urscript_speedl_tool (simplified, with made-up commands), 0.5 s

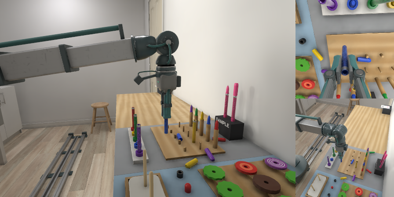R 60 177 545, 1 100 0, -18 0 98, 11. Base. Camera 1141, 0 22 98, 100 2 0

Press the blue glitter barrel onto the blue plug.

speedl(in_tool([0.148, 0.036, 0.032, 0.00, 0.00, 0.00]), a=5)
rq_move(255)
set_base([0.000, 0.000, 0.000])
